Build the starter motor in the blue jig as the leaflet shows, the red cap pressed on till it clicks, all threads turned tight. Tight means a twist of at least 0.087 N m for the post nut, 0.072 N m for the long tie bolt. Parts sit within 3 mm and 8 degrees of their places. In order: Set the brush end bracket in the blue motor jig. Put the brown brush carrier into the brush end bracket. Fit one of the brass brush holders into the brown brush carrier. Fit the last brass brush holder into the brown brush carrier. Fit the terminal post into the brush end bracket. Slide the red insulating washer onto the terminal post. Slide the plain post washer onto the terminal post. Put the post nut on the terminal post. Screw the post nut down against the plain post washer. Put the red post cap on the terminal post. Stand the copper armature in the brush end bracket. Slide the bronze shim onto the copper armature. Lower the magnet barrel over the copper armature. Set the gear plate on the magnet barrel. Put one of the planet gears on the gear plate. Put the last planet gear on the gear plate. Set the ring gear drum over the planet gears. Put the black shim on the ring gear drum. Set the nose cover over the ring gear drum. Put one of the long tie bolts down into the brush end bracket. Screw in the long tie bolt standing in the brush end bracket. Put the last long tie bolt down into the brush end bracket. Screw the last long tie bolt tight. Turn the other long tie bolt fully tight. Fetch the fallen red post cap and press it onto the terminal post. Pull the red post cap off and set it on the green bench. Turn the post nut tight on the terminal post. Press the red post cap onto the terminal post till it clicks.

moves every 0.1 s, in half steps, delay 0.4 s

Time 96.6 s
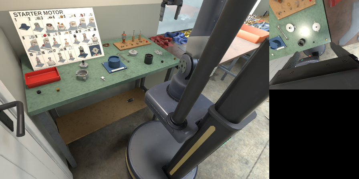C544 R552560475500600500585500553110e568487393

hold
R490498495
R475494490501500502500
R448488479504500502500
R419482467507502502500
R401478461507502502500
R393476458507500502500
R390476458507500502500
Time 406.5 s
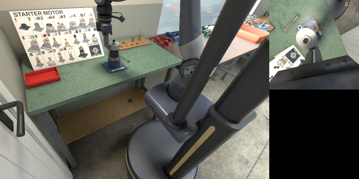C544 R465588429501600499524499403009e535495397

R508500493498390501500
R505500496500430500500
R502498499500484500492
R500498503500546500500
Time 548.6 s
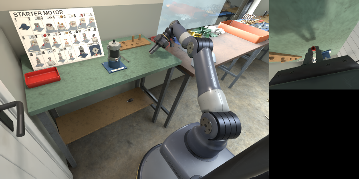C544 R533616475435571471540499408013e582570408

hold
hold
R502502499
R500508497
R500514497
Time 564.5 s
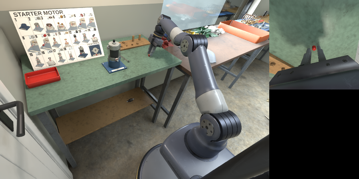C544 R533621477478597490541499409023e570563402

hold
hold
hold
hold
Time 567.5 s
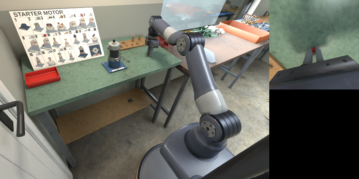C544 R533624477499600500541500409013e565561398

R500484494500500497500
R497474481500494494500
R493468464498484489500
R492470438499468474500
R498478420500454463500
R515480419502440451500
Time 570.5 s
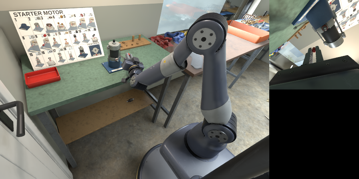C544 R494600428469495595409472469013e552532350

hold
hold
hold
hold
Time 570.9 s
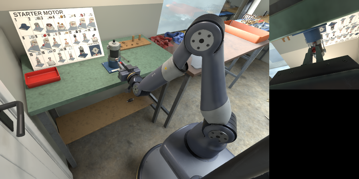C544 R485607418449500586414499449013e550532349

hold
hold
R504498502
hold
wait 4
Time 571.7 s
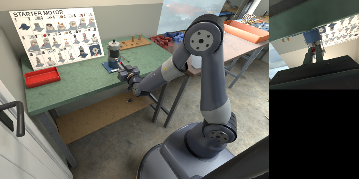C544 R485608418449500586414500449013e550533349

hold
R500500503
R498500507500498500500
R496500511
R495500512
R494500511
R495500507
R500500503
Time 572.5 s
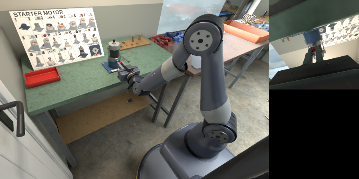C544 R484608419448500586414500448013e550533350

hold
hold
hold
hold
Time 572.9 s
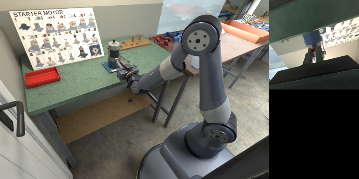C544 R483608421448500586414500448013e549534351

R500498503
R500496506
R498498507
R497498505
R498498504
R501498504
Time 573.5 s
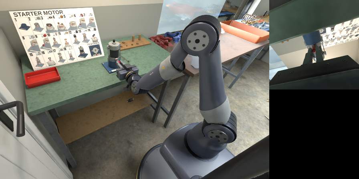C544 R482608422448500586414500448013e549534351

R500500503
hold
hold
hold
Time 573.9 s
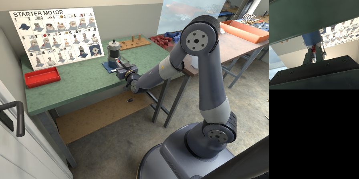C544 R482608423448500586414500448013e549534352

hold
hold
hold
hold
R500500503
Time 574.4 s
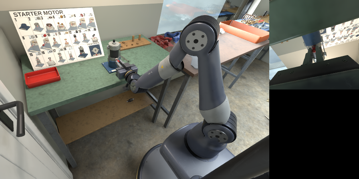C544 R481608423448500586414500448013e548534352

R498500504
R497500508
R495500510
R497500508500500500500
R495500510
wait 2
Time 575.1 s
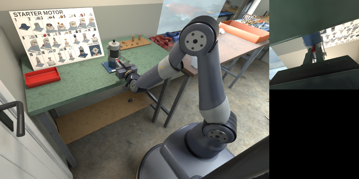C544 R481608424448500586414500448013e548535353

hold
hold
hold
R495500510
hold
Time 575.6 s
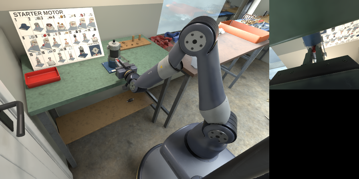C544 R481608425448500586414500448013e548535353

R495500512
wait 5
R493500514
hold
R493500514
R493500514
hold
hold
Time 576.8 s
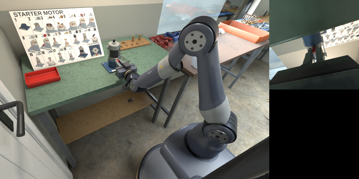C544 R481608425448500586414500448013e548535353

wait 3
R495500510
R497500505
R501500502
R503500497
R505498496
R503498495
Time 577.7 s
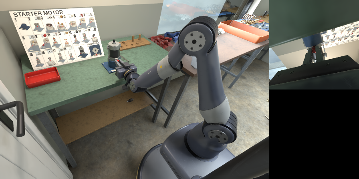C544 R480608425448500586414500448013e547535353

R505498496
hold
hold
hold
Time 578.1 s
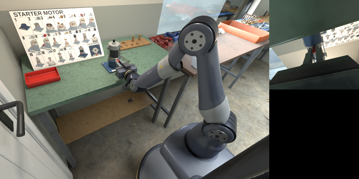C544 R481608425448500586414500448013e548535353

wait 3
R501498502
R500500503
R498500504
R500498503500500500510
R500498503500500500506
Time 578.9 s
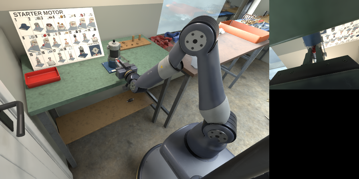C544 R481608424448500586414500448013e548535353

R501498502
hold
R503498497
R506498492
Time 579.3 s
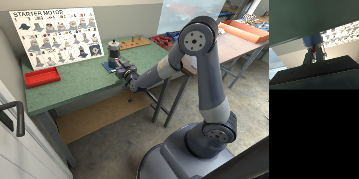C544 R481608425448500586414500448016e548535353

R511498485
R514500483
R511500482
R506498489
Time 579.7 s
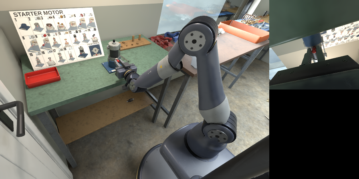C544 R481608425448500586414500448019e548535353

R505498496
hold
R503498500500500500481
hold
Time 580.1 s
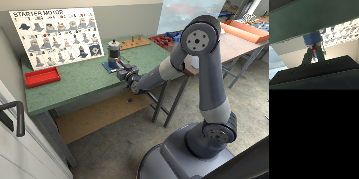C544 R483608421448500586414500448019e548534351

hold
hold
hold
R500500503
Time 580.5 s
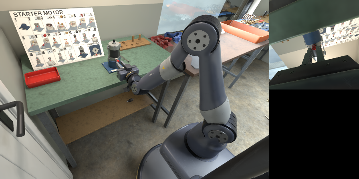C544 R483608421448500586414500448013e549534351

R498500504
R498498507
R498498507
R497498508
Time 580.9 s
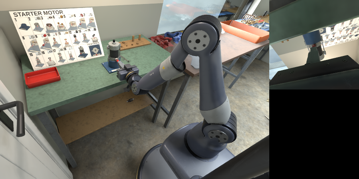C544 R483608421448500586414500448000e549534351

R495500510
R495500512
R492500515
R490500519
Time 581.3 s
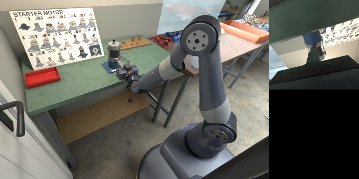C544 R482608422448500586414500448000e548534352

R489500520
R487500522
R488500523
hold
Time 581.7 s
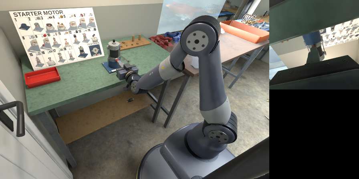C544 R482608422448500586414500448000e548534352

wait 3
R487500525
hold
hold
R489500520
R490500519
R493500514
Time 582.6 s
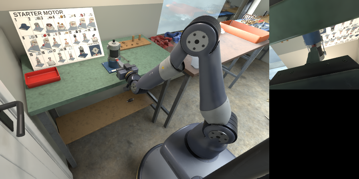C544 R482608422448500586414500448000e548534352

R497500508
R498500504
R503500500
R503500497
R505500496500500500521
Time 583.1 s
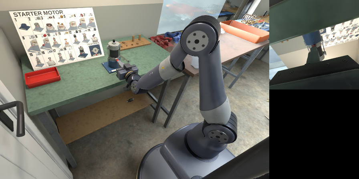C544 R482608422448500586414500448000e548534352

hold
R503498497
hold
hold
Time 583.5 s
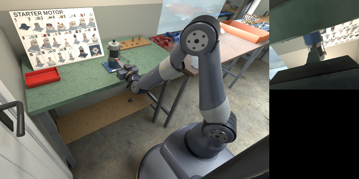C544 R482608422448500586414500448000e548534352

R500498503
R498498507
R495500512
R493500514
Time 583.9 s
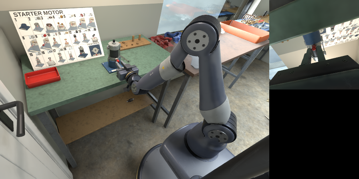C544 R483608421448500586414500448021e549534351

R495498512
R498498507
R500498503
hold
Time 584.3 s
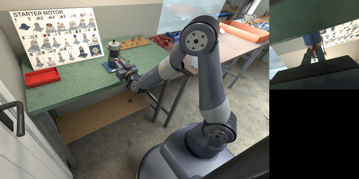C544 R482608423448500586414500448021e548534352

R501498502500500500487
hold
hold
hold
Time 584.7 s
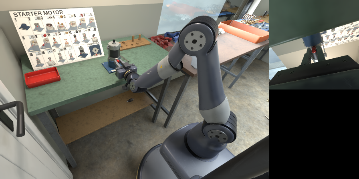C544 R481608425448500586414500448021e548535353

hold
hold
R503500500500500500504
hold
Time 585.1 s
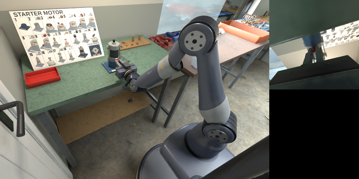C544 R481608425448500586414500448013e548535353

hold
hold
hold
hold
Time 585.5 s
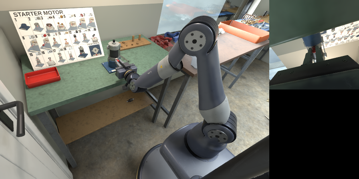C544 R481608425448500586414500448013e548535353

hold
hold
hold
R502498499
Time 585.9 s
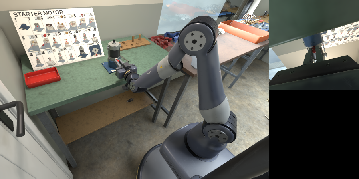C544 R481608425448500586414500448013e548535353

R503498497
R505498496
R505498496
hold
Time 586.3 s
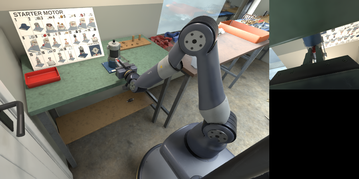C544 R481608425448500586414500448013e548535353

R502500499
hold
hold
hold
